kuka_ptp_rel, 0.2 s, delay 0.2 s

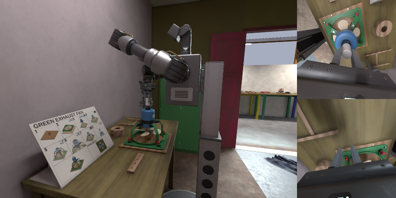R joints 93 35 -113 127 -68 -9 83, 397 -216 142, -2 7 -100, -99 -11 1, 27. L joints 118 -4 -95 131 -66 17 112, 302 4 308, 1 0 -100, 90 -43 0, 28. Torso joints 792. Base. Camera -50 950 459, 34 -93 -14, -94 -34 0

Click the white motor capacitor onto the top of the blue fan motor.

R: PTP_REL {A1 -0.03, A2 0.22, A3 -0.03, A4 0.16, A5 0.05, A6 -0.13, A7 -0.08}
L: PTP_REL {A1 0.07, A2 -0.26, A3 0.05, A4 -0.10, A5 0.01, A6 0.05, A7 0.17}
L: GRIP(0.0)
